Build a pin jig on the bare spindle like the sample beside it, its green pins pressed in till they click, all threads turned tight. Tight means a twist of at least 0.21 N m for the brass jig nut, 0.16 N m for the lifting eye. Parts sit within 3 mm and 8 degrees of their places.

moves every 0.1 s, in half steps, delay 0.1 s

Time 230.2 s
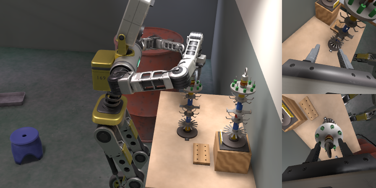C531 R566710648500600500410500543056e541674583 L575739685519568429403500474057e521715779

R500500500500502500460
R500500500500502500474
R500500500500500500500
hold
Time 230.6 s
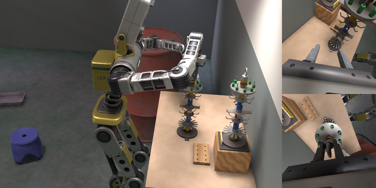C531 R566710648500600500410500543026e541674583 L575739685519568429403500474057e521715779

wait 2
R500500500500546500500
R500500500500594500500e492480498
R500500500500608500500
R500500500500608500500
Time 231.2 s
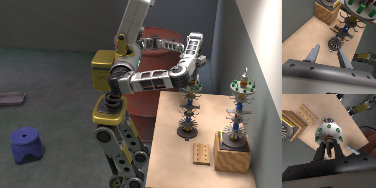C531 R566710648500600500430500571026e540672583 L575739685519568430403500474057e521715779

R500500500500610500500
R500500500500610500500
R501500498500610500500
R501500498500610500500e490476497
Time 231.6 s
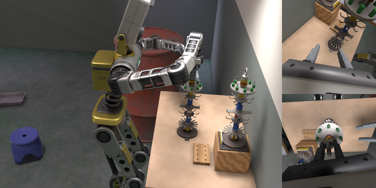C531 R566710648500600500505500600026e539669583 L575739685519568429403500474057e521715779

R501500498500610500500
R501500498500610500500
R501500498500610500500
R501500498500610500500e487476501
